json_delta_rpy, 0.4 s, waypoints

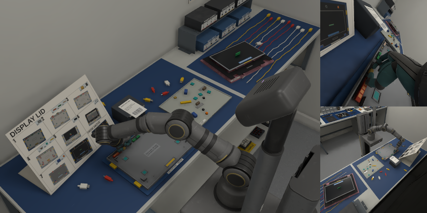R 548 99 15, 0 -1 -100, 1 -100 1, 7, tips 15 25 89, 15 52 92, 6 37 56. Base. Camera -203 731 1169, 48 -55 -68, -76 -65 0

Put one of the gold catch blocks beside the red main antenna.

{"arm": {"position": {"x": 0.0, "y": 0.3, "z": 1.8}, "grip": 0.16, "thumb": {"thumb_x": -1.0, "thumb_y": -4.0, "thumb_z": 1.0}, "index": {"index_x": 0.0, "index_y": 1.2, "index_z": -0.8}, "middle": {"middle_x": 0.0, "middle_y": 0.3, "middle_z": 0.1}}, "base": {"forward": 0.1, "left": 0.2, "turn_left": 0.0}}
